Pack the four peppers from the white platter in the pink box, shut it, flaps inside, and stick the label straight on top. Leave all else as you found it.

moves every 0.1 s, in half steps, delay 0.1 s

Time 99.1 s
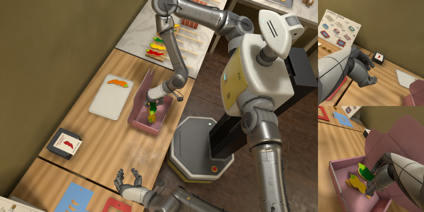C561 R519763390499600500402498480015t516529622i517573624m507547574r489544566e521657459 L491736296481558579597500523030t515473634i525426636m506427635r489425631e604673239

R502576502e489600511
R502568504e493582505
R502554502
R504540502
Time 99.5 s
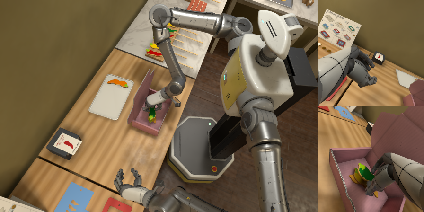C561 R519777390499600500402499480015t516529622i517573624m507547574r489544566e520673461 L491736296481558579597500523030t515473634i525426636m506427635r489425631e604673239

R504532502t500502500e500544504
R502516502t500501500i500499500e501532508
Rt500499500i500501500
R502498502
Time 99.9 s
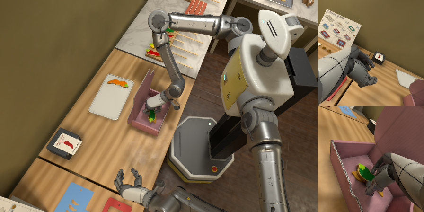C561 R519782390498600500402498480015t516529623i517574624m507547574r489544566e520679462 L491736296481558579597500523030t515473634i525426636m506427635r489425631e604673239

Rt500499500i500501500
Rt500499500i500501500
Rt500497500i500503500
Rt499495500i499505500m500500502r500500502
Ri499503500m500500504r500499503
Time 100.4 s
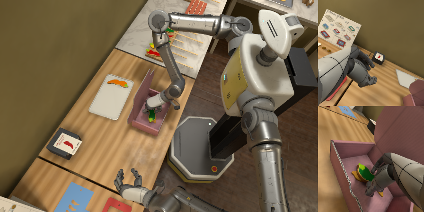C561 R519782390498600499402498480019t516526623i517576624m507547574r489544566e520679462 L491736296481558580597500523030t515473634i525426636m506427635r489425631e604673239

Rm500500504r500499504
Rm500500503
Rm500500502r500500502
hold
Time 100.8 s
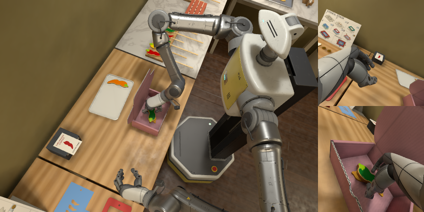C561 R519782390498600499402498480024t515523623i517579624m507547580r489543571e520679462 L491736296481558579597500523030t515473634i525426636m506427635r489425631e604673239

Rr500500501
hold
R502496502
R502478502
R502454502
R502424500e501430506
R502400500502504500500t500499500i500501500e506408497
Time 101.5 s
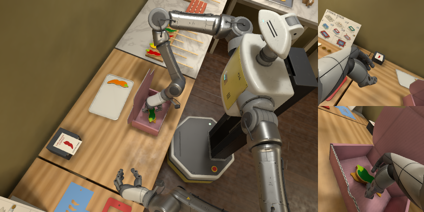C561 R519776390499600499402498480024t515523623i517579624m507547580r489543571e520672463 L491736296481558580597500523030t515473634i525426636m506427635r489425631e604673239

R500386496509516495500e513386475
R503380490517528492500e519374450
R508372485521538490500e529364433
R514364483519544492500e539368434
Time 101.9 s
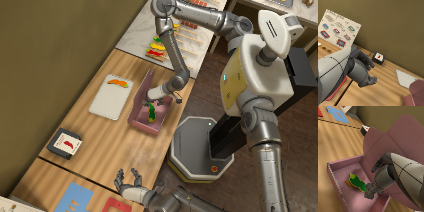C561 R519753389502600506400503493025t515522623i517579624m507547580r489543571e524647456 L491736296481558579597500523030t515473634i525426636m506427635r489425631e604673239

R517358494515548495500e549374453
R513358511510552499500e555384475
R500364538506554503500
R484374561504556504500
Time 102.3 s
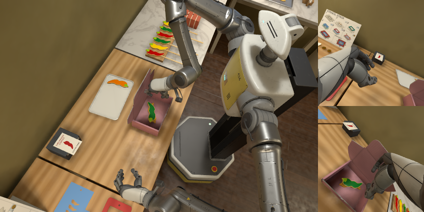C561 R522725389508599512404504528025t515522623i517579624m507547580r489543571e534623452 L491736296481557580597500523030t515473634i525426636m506427635r489425631e603673239

R456404580499558506500
R431434592495558506500
R408474597495558506500
R398506594496556504500e492524543
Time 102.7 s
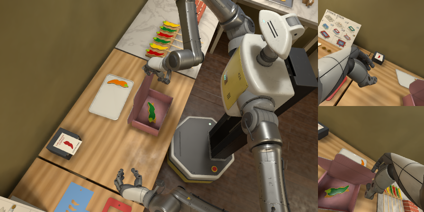C561 R512707405508599507422502563025t515522623i517579624m507547580r489543571e540617466 L491736296481558579597500523030t515473634i525426636m506427635r489425631e603673239

R397540588496554504500
R401560581496552504500
R412582576498550504500
R423600571500550502500
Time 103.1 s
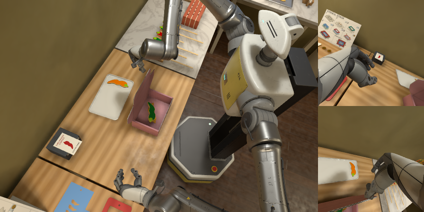C561 R491716421509600500451504587025t515522623i517579624m507547580r489543571e534627471 L491736296481558579597500523030t515473634i525426636m506427635r489425631e604673239

R436612562500546502500
R444620555502544504500e456592481
R449626551502540504500e458596476
R453628546503538506500
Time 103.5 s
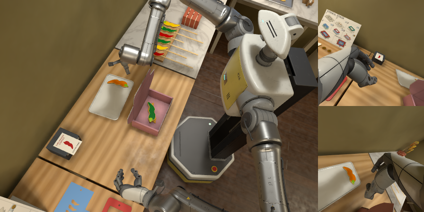C561 R477739433508600497481504598025t515522623i517579624m507547580r489543571e526645469 L491736296481558579597500523030t515473634i525426636m506427635r489425631e604673239

R460630540505534507500
R466630535507530509500
R478616524507524509500
R489592513507518511500e488580463
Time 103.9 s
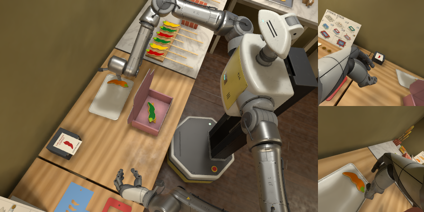C561 R469765440504600500504500600025t515522623i517579624m507547580r489543571e520666463 L491736296481558579597500523030t515473634i525426636m506427635r489425631e604673239

R497552506
R502518502
hold
hold
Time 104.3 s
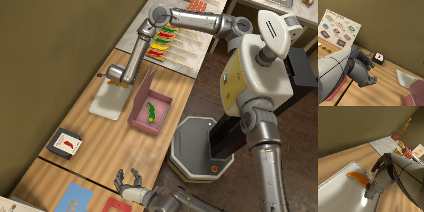C561 R468774441500600502510498600025t515522623i517579624m507547580r489543571e520671461 L491736296481558579597500523030t515473634i525426636m506427635r489425631e604673239

hold
R502500502
hold
R502500500
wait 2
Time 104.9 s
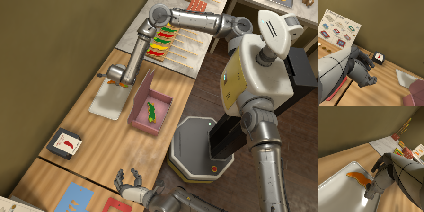C561 R467774441500600502509498600025t515522623i517579624m507547580r489543571e520671461 L491736296481558579597500523030t515473634i525426636m506427635r489425631e604673239

hold
R506522503t500499499i500501499
R508544505
R506550505t500499500
R504540502500498500500
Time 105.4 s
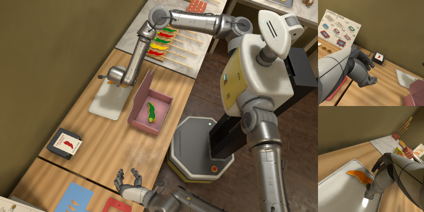C561 R468780441500600502509498600026t515521622i517580623m507547580r489543571e520677460 L491736296481558579597500523030t515473634i525426636m506427635r489425631e604673239

R504534502
R504528502
R502516502
hold
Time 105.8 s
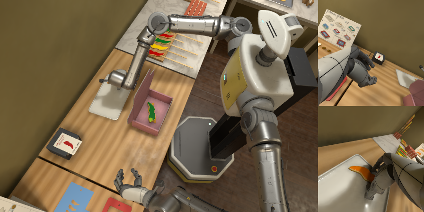C561 R468787441501600502509498600026t515521622i517580623m507547580r489543571e520681459 L491736296481558579597500523030t515473634i525426636m506427635r489425631e604673239

R502506502
Rt500501501i500499501
Rt501505501i501496501
hold
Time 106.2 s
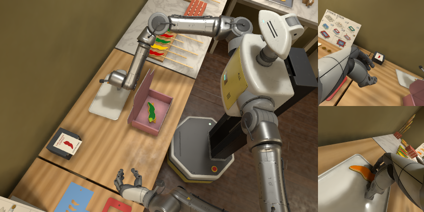C561 R468786441500600502508498600025t515522622i517580623m507547580r489543571e520681459 L491736296481558580597500523030t515473634i525426636m506427635r489425631e604673239

Ri501495500
Rt501504500i500495500
Rt501504500
Ri500496500
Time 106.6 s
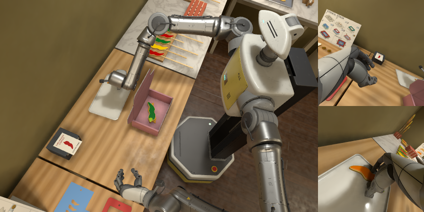C561 R468787441500600502509498600018t516527622i517575623m507547580r489543571e520681459 L491736296481558580597500523030t515473634i525426636m506427635r489425631e604673239

Rt501504501i501496501
hold
Rt500501500i500499500
Rt500501499i500498499m500500498r500500498
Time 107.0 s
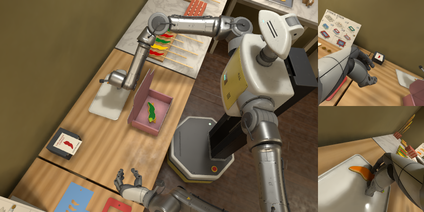C561 R468786441500600502509498600015t516529622i518573624m507547580r489543571e520681459 L491736296481558580597500523030t515473634i525426636m506427635r489425631e604673239

Rt500503499i500497499m500500497r500500497
Rt500503500m500500496r500500497
R502500500m500500497r500500497
R502494502
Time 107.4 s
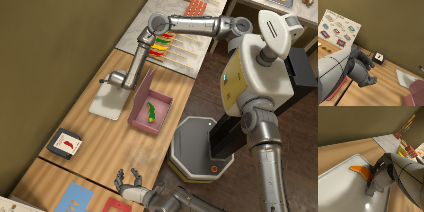C561 R468787441500600502509498600015t516529621i518573623m507547576r489543568e520681459 L491736296481558579597500523030t515473634i525426636m506427635r489425631e604673239

R502488502
R502484502m500501499r500501499
R504480500
R504480500m500500499r500501499e499488494
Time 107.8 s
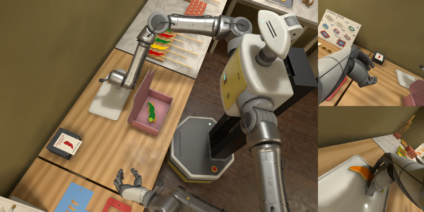C561 R468784441500600502509498600015t516529622i518573623m507547574r489544566e520679460 L491736296481558579597500523030t515473634i525426636m506427635r489425631e604673239

R502486502
hold
R502498502
hold
